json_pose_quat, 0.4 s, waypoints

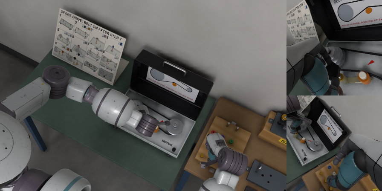R 523 -542 1125, -1 0 -100, 86 50 -1, 20, tips 21 30 153, 22 87 155, 9 54 93. L 597 -187 912, 0 -1 -100, -71 -71 1, 22, tips 26 -29 133, 25 -88 135, 9 -56 78. Base. Camera -101 -486 2537, 45 20 -87, 48 -88 5
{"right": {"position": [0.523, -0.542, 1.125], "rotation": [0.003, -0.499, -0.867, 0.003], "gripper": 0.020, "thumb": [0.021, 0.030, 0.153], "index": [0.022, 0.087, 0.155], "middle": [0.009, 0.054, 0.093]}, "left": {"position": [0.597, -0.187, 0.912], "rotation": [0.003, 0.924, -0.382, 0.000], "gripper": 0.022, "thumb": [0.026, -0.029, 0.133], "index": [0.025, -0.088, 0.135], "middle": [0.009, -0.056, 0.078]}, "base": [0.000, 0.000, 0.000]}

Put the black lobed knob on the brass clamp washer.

{"right": {"thumb": [0.022, 0.029, 0.153], "index": [0.022, 0.086, 0.155]}, "left": {"position": [0.595, -0.185, 0.895], "gripper": 0.008, "thumb": [0.026, -0.039, 0.130], "index": [0.027, -0.077, 0.132]}}
